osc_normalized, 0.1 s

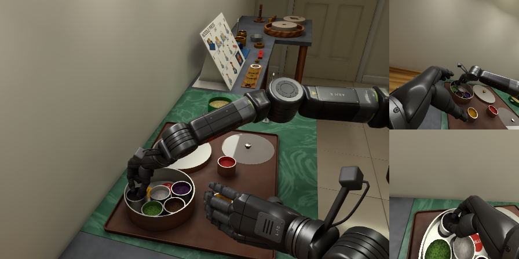R 761 -91 59, 20 23 -95, 74 -67 0, 4, tips 15 33 124, 16 60 126, 6 44 74, -10 40 66, -21 39 59. L 500 122 260, 13 -86 -50, -97 0 -24, 96, tips 15 12 123, 21 -106 124, 4 -106 125, -13 -107 122, -28 -104 102. Camera 565 547 676, 4 -84 -54, -100 -5 -1

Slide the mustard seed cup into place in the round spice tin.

[0.000, 0.001, -0.009, 0.000, 0.000, 0.000, 0.91, 0.000, 0.000, 0.000, 0.000, 0.000, 0.000, 0.000, 0.000, 0.000, 0.000, 0.000, 0.000, 0.000, 0.000, 0.000, 0.000, 0.000, 0.000, 0.000, 0.000, 0.000, -1.00, 0.000, 0.000, 0.000, 0.000, 0.000, 0.000, 0.000, 0.000, 0.000, 0.000, 0.000, 0.000, 0.000, 0.000, 0.000]
